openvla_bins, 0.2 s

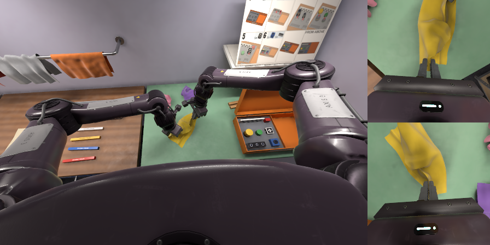R 63 -34 739, -16 53 83, -43 -80 43, 2. L -55 52 679, 10 34 94, 81 52 -27, 9. Base. Head -6 62. Camera 709, 0 -47 -88

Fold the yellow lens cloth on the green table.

128 126 125 128 128 128 1 128 128 127 128 128 128 10 128 128 128 128 128
